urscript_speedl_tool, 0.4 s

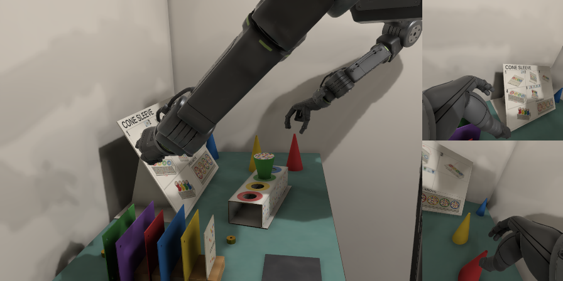R 269 295 1216, -32 95 -5, -63 -17 76, 42, tips 13 12 105, 20 66 106, 5 67 105, -9 34 55, -18 33 50. L -95 207 715, 20 60 77, 95 8 -32, 72, tips 12 3 105, 20 -81 106, 5 -82 105, -8 -34 56, -18 -33 50. Base. Camera 440, -1 26 97, 100 5 0

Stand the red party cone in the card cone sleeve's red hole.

speedl(in_tool([-0.029, -0.016, 0.088, 0.00, 0.00, 0.00]), a=5) # right
rq_move(136) # right
set_thumb([0.000, 0.007, 0.000]) # right
set_index([0.000, -0.005, -0.003]) # right
set_middle([0.000, -0.002, 0.001]) # right
set_ring([0.000, 0.000, 0.000]) # right
set_little([0.000, 0.000, 0.000]) # right
speedl(in_tool([0.000, 0.000, 0.000, 0.00, 0.00, 0.00]), a=5) # left
rq_move(28) # left
set_thumb([0.000, 0.000, 0.000]) # left
set_index([0.000, 0.000, 0.000]) # left
set_middle([0.000, 0.000, 0.000]) # left
set_ring([0.000, 0.000, 0.000]) # left
set_little([0.000, 0.000, 0.000]) # left
set_base([0.000, 0.000, 0.000])
